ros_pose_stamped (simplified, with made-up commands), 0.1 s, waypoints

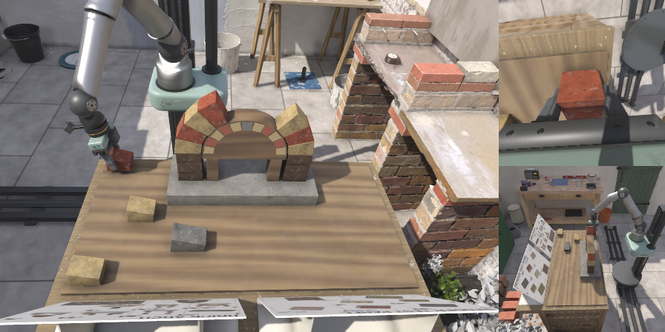R 503 -152 51, 0 21 -98, -100 1 0, 56. Base. Camera 1344 180 858, -71 9 -70, 6 100 7
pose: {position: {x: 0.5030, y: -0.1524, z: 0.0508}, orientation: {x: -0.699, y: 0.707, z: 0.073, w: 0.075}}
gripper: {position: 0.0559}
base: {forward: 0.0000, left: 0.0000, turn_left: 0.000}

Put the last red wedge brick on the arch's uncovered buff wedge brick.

pose: {position: {x: 0.4843, y: -0.1312, z: 0.0908}, orientation: {x: -0.701, y: 0.705, z: 0.072, w: 0.072}}
gripper: {position: 0.0458}
base: {forward: 0.0000, left: 0.0004, turn_left: 0.000}
